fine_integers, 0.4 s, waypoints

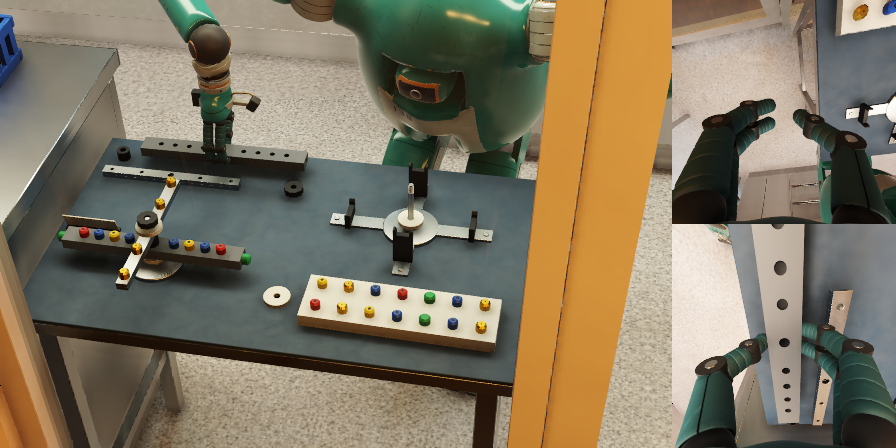R 365 -323 36, 0 0 -100, 97 24 0, 30, tips 0 -23 145, 12 24 146, -12 24 146. L 436 378 150, 0 0 -100, 0 -100 0, 19, tips 0 19 145, 12 -17 146, -12 -17 146. Base. Camera 1757 601 1303, -67 -33 -66, -42 91 -4
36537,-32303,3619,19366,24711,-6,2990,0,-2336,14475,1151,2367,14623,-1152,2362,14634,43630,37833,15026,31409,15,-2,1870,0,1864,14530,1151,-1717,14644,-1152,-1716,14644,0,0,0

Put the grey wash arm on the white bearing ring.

37074,-27452,10874,19186,24847,-9,1490,0,205,13402,1152,267,13927,-1152,269,13942,43625,37858,15044,31405,15,5,1929,0,1894,14539,1152,-1773,14669,-1152,-1773,14669,26,32,-3
